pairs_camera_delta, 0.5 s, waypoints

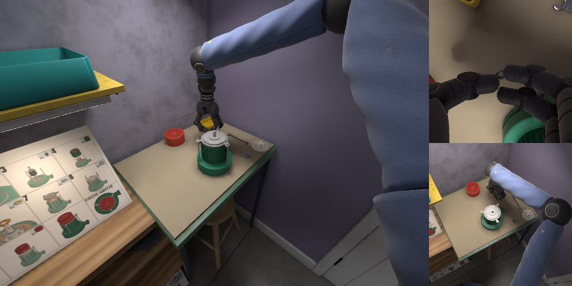R -31 -53 848, 1 81 59, 93 21 -30, 0, tips 0 -13 160, 15 12 160, -15 7 158. Base. Head -8 36. Camera 533, 0 -80 -60

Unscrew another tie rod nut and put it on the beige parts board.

position x=+0 y=+41 z=+29 rotation rx=+0.6 ry=+8.6 rz=+6.4 thumb thumb_x=+0 thumb_y=+4 thumb_z=-3 index index_x=+0 index_y=-6 index_z=-3 middle middle_x=+0 middle_y=+0 middle_z=+0 | base forward=+0 left=+0 turn_left=+0.0 | head pan=+0.1 tilt=+0.0
